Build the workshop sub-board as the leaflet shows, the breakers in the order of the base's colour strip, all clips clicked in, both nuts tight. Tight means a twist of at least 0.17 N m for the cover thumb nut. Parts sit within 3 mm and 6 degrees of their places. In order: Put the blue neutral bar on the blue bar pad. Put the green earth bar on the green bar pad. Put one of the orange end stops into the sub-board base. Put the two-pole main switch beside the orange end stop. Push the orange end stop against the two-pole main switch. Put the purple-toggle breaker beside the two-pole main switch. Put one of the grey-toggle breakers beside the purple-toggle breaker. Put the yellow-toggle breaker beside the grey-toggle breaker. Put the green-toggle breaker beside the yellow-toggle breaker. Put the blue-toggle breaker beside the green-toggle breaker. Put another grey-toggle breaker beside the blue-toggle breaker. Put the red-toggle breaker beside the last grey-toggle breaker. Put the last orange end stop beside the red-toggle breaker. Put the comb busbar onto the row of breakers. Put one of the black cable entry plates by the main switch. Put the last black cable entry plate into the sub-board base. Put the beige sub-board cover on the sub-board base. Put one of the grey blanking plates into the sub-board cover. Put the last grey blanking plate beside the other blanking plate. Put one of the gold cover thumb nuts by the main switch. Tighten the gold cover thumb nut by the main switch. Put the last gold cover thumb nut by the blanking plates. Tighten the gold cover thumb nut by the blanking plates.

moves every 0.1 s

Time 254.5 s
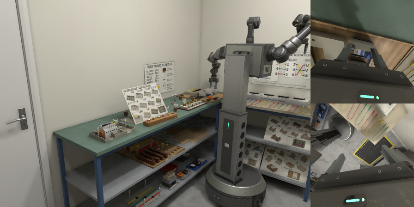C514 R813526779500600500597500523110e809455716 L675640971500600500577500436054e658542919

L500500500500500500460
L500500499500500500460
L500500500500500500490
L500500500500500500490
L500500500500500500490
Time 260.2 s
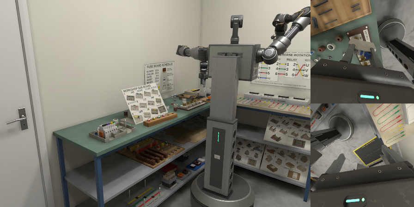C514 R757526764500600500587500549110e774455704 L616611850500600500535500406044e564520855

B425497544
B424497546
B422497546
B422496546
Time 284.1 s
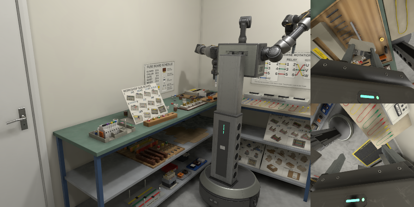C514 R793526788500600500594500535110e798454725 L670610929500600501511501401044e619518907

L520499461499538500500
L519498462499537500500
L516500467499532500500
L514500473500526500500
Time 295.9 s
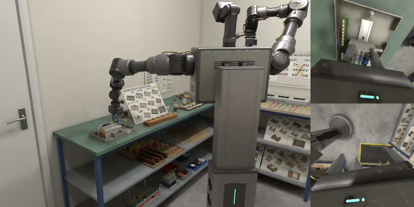C514 R654526649500600500540500592110e702455608 L428640652500600500577500436044e445535603

hold
hold
L500498500500500500514
hold
L500491500
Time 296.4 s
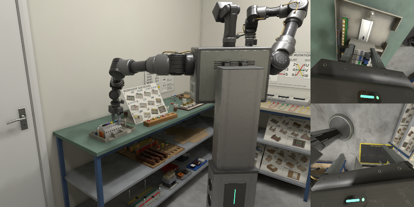C514 R654526649500600500540500592110e702455608 L428639652500600500577500436056e445535603

L501481500500500500516
L502467500500499500500
L507458499500496500500
L522457500500486500500
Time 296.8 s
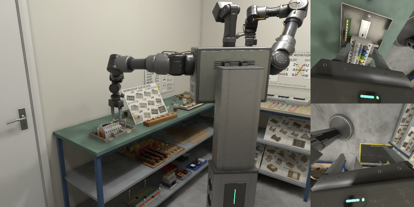C514 R654526649500600500540500592110e702455608 L430626652500600501579501439065e443529599

Re500499500 L538464500500475500500e495482490
L549470501499468500500
L553473501499466500500
L553475501500465499500
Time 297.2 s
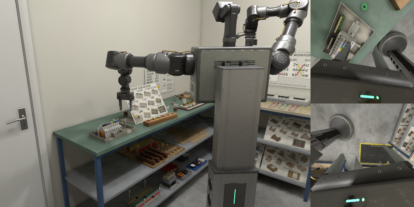C514 R654526649500600500540500592110e702455608 L448614652499600500597501477065e441523596

L551475501500466499500e504486507
L546478500500469499500e506482510
L538482500499475499500e507482512
L526488499499482500500e506490510
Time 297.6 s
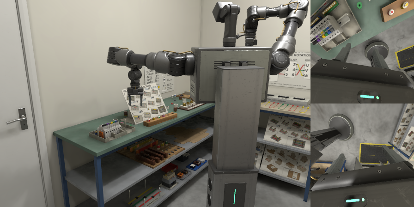C514 R654526649500600500540500592110e702455608 L465606652500600500599500516065e443517599

L517492501499489500500e503493506
L508497500500495500500
L502500500500498499500
hold
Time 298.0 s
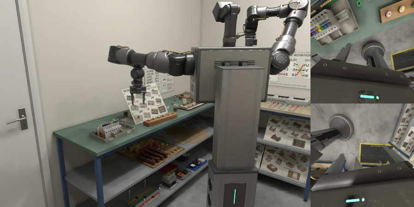C514 R654526649500600500540500592110e702455608 L468604652500600500597500523065e444516601

L500500500
hold
hold
hold
L501500500
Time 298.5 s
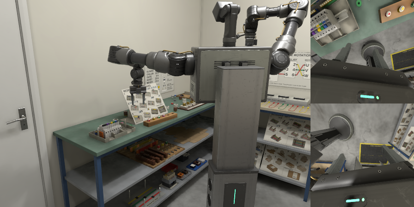C514 R654526649500600500540500592110e702455608 L468604652500600500597500523065e444516601

hold
hold
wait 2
B503500498
B508500495
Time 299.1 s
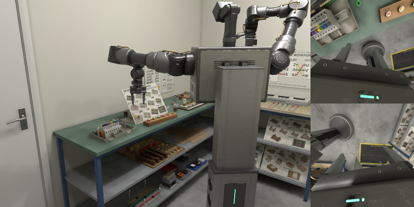C514 R654526649500600500540500592110e702455608 L469604653500600500597500523065e444516601

L500500501 B514500491
B520500488
B526500485
B531499481
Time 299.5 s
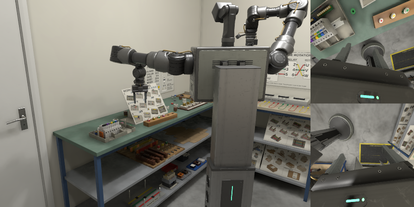C514 R657526655500600500543500590110e704455612 L472604664500600500598500520065e446516614

B537499477
R501500500 L501500501 B542499475
B547499474
B551499469
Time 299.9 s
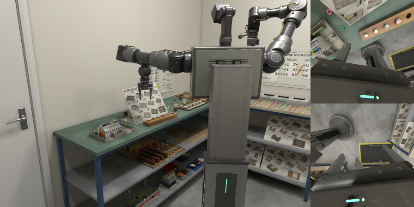C514 R665526667500600500549500587110e708455621 L481604689500600500599500513065e451516641

B557498466
B561498463
R502501501 L502500501 B565498462
B566498461
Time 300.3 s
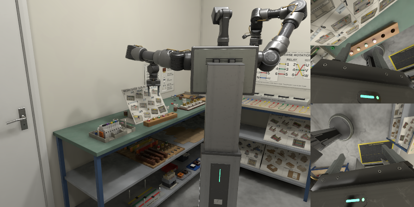C514 R677526684500600500558500582110e716455633 L497604725500600500600500502065e462516680

B569497458
B572497456
B575497456
B576497456
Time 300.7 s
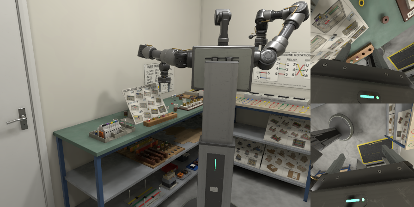C514 R695526701500600500568500574110e727455647 L521604765500600500599500490065e481516725

B577497454
B578496454
B579496453
B578496454
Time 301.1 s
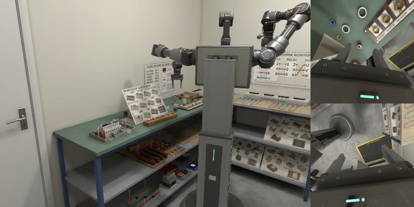C514 R716526719500600500577500564110e741455660 L553604806500600500597500476065e508516771

B576497457
B576497456
B574497456
B572496456
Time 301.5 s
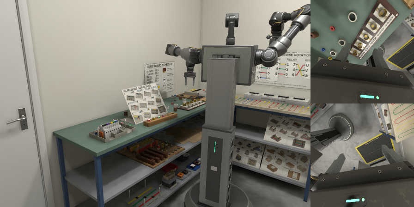C514 R739526733500600500585500553110e756455671 L588604840500600500593500464065e539516811

B569497459
B567497462
B563497465
B559497464
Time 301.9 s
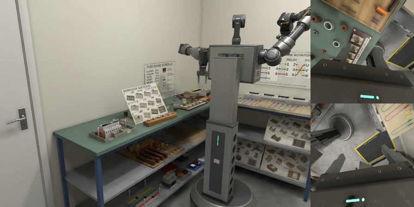C514 R762526742500600500590500543110e770455679 L624604867500600500588500453065e572516844

B554498469
B551498472
B546498474
L499499499 B541498476
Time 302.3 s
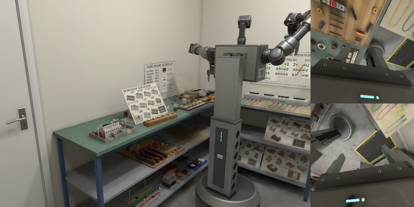C514 R779526747500600500594500534110e782455684 L653604884500600500584500445065e599516866

B536499481
B530499486
R498499499 L497499499 B525499488
L497499499 B519499490
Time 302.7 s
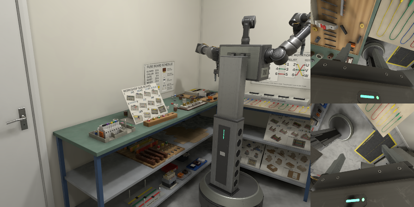C514 R790526750500600500596501529110e789455686 L672604893500600500581500441065e616516878

B513499494
R498499499 B507500497
hold
hold
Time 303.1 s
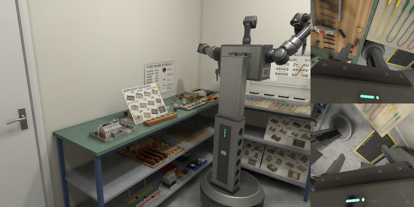C514 R793526752500600500596501529110e792455688 L676604896500600500580500440065e620516881

hold
hold
hold
hold
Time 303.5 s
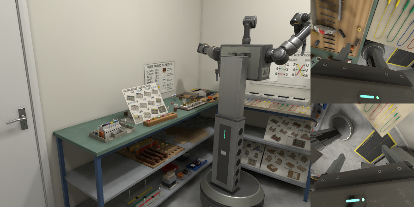C514 R792526751500600500596500528110e791455688 L676604895500600500580500440065e620516881

hold
hold
hold
hold
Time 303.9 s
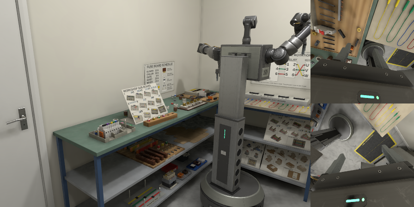C514 R792526751500600500596500528110e791455688 L676604895500600500580500440065e621516881

hold
L494503504
L486506509
L472512516500501500500
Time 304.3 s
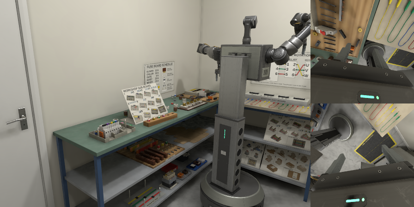C514 R793526751500600500596500528110e791455688 L674605897500600500580500440065e619516881

L463515522
L456518525500501500500
L456519527500501500500
L456519527500502500500
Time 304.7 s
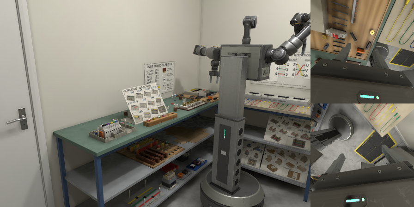C514 R792526751500600500596500528110e791455688 L658612906500600500579500439065e609521878

L457519526
L456518526501501500500
L456518526501501500500
L460517525501502500500
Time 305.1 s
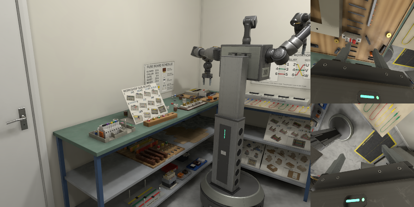C514 R792526751500600500596500528110e791455688 L641619917500600500578500437065e604524876

L464515521
L475511516
L484506510
L494503504
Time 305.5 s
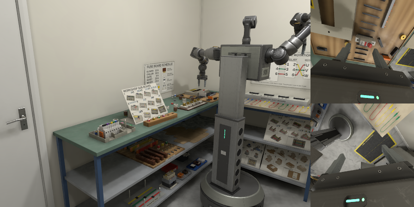C514 R792526751500600500596500528110e791455688 L630624924500600500577500436065e603527876

hold
L500500500
hold
hold
hold
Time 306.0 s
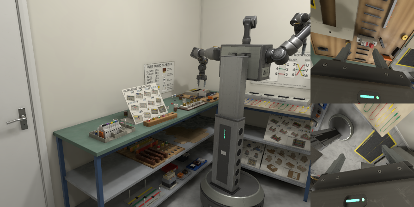C514 R792526751500600500596500528110e791455688 L629624924500600500577500436065e603527876

L503503498
L507507496
L510513493
L510517493
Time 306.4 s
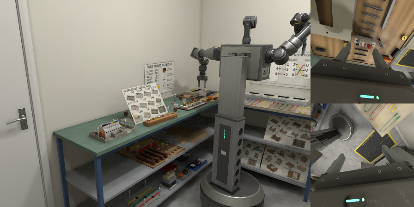C514 R792526751500600500596500528110e791455688 L632627923500600500577500436065e604528876

L507516495
L504511498
L501505500
hold
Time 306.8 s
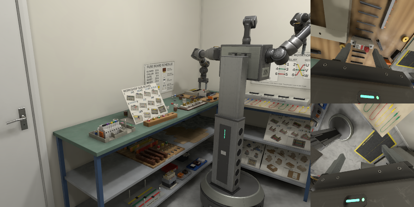C514 R792526751500600500596500528110e791455688 L633632921500600500577500436065e606530877

hold
hold
hold
L500505499
L500510499
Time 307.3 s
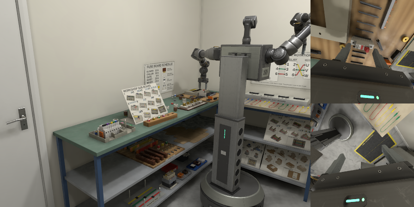C514 R792526751500600500596500528110e791455688 L633632921500600500577500436065e606530877

L500515499
L500517500
L500515500
L500511500
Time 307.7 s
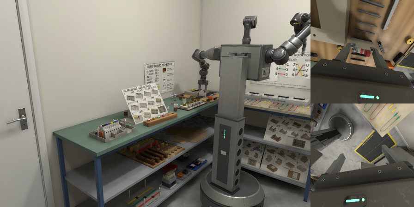C514 R792526751500600500596500528110e791455688 L633639921500600500577500436065e608533878

hold
L500501500
hold
L500500500500500500460
L500500500500500500460
